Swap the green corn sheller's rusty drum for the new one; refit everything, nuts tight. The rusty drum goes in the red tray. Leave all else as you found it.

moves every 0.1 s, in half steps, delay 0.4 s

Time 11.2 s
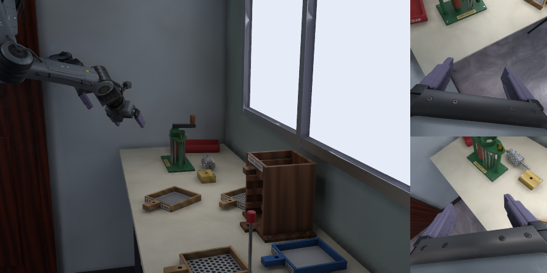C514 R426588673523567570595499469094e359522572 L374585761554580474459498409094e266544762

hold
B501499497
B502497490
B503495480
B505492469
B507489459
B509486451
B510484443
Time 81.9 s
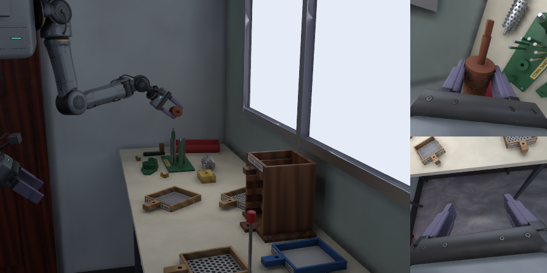C514 R386606533570567524534499406094e265540524 L468592755571566522438575477050e366568683

L500500500521520523500
L500500500522520521500
L499500502521522523500
L499500502519524521500
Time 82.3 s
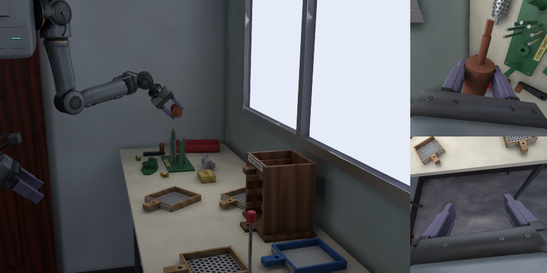C514 R386606533570567524534499406094e265540524 L468592755563574525424565499050e363568691

L500498500519524521500
L499498502518522523500
L499498502518522523500
L499498502516524522500
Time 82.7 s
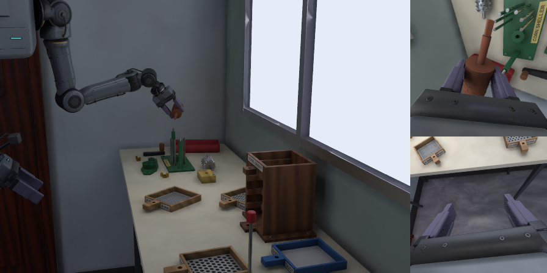C514 R386606533570567524534499406094e265540524 L467593755555579527416550522050e361567700

L498500499515524523500
L500498500515524523500
L500498503515524523500
L499498502513524522500
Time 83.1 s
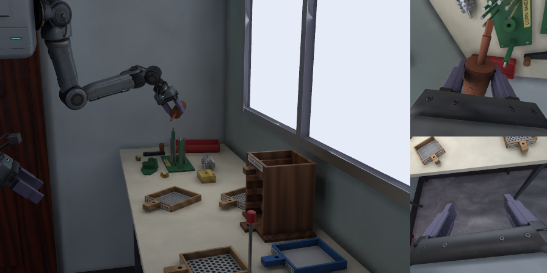C514 R386606533570567524534499406094e265540524 L467593755545585529415531543050e363565707

L500498500510522520500
L500498500508516516500
L499496502504510508500
hold
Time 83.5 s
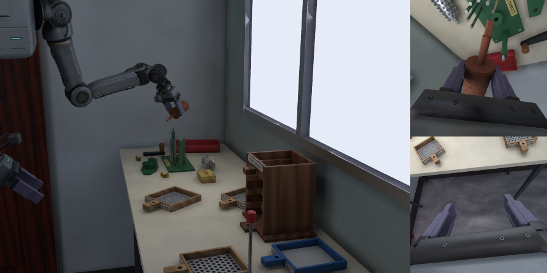C514 R386606533570567524534499406094e265540524 L467593755535589531421510561050e368563711

hold
hold
B499501500
B496508500
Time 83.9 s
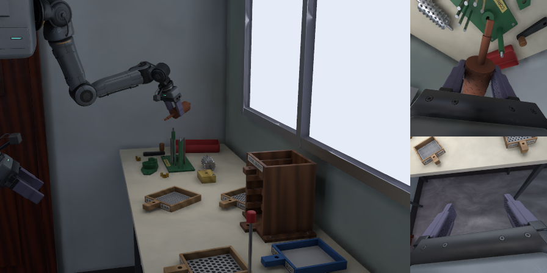C514 R386606533570567524534499406094e265540524 L466593755531590531426502567050e371562711

B491520500
L502494507503500500500 B485533500
B480543500
B476550500
L502498501 B474553500
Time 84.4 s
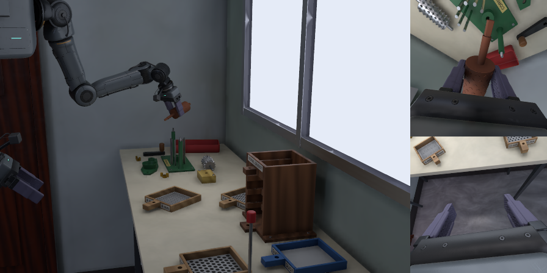C514 R386606534570568524534499406094e266540528 L467594757531590531426502567050e372562715

B475552500
B478547500
B481540499
B486530499
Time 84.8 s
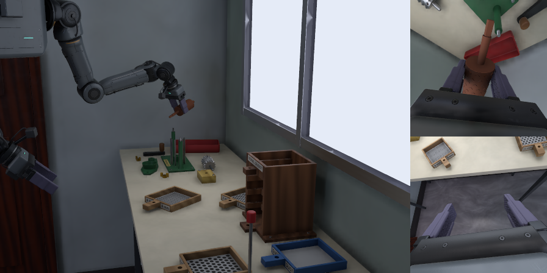C514 R392606556570567524534499406094e272540551 L472593778531590531426502567050e377562738

B492517500
hold
hold
hold
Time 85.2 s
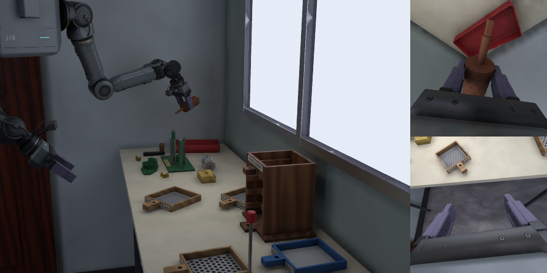C514 R397606578570567524533499406094e276540570 L478593800531590531426502567050e382562758

hold
hold
hold
hold
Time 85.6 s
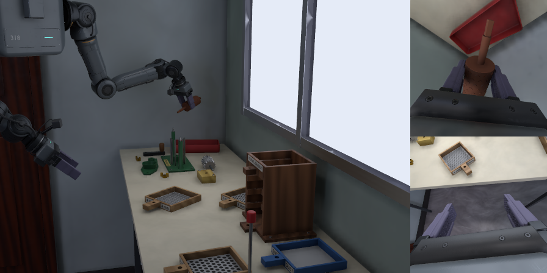C514 R397606579570568524533499406094e277540571 L478594802531590531426502567050e382562759

hold
L500512503502504501500
L500528507501510506500
L501552516501518508500
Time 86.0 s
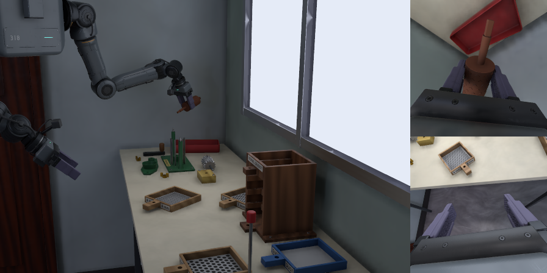C514 R397606580570567524534499406094e277540571 L478593802531590531426502567050e382562759

L505570524502526511500
L507576528505530514500
L508574526505532514500
L506572522505532514500
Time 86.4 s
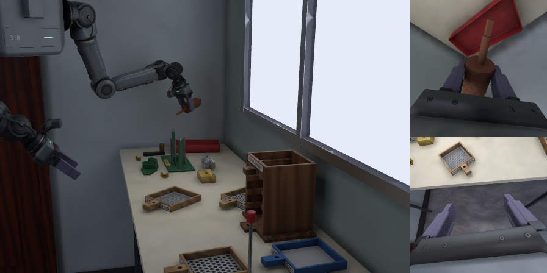C514 R397606580570567524534499406094e277540571 L478598803530591530430499571050e381560763

L506570519505532514500
L504566515505532514500
L503562512502532514500
L501558508501532516500
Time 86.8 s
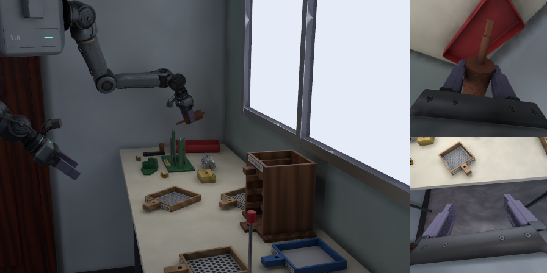C514 R398606580570567524534499406094e277540571 L480615809526593526448491585050e383554774

L502554507501530516500
L502550504501528516500
L499546502499526514500
L499540502499518512500
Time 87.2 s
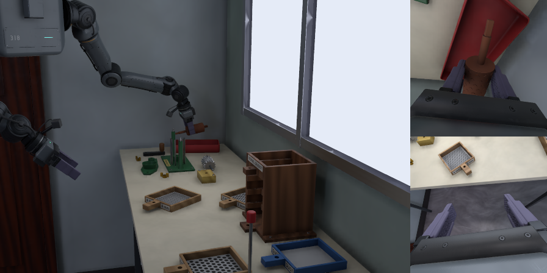C514 R397606580570567524534499406094e277540571 L480631812521595522472484595050e391548779

L499534502498508506500
L500524500500504500500
L500518500500502500513
L502508501500500500500
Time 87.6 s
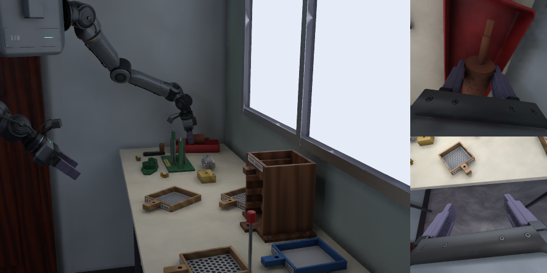C514 R398606580570567524533499406094e277540571 L480642813514597518494482598050e403544777

L500504500
hold
hold
hold
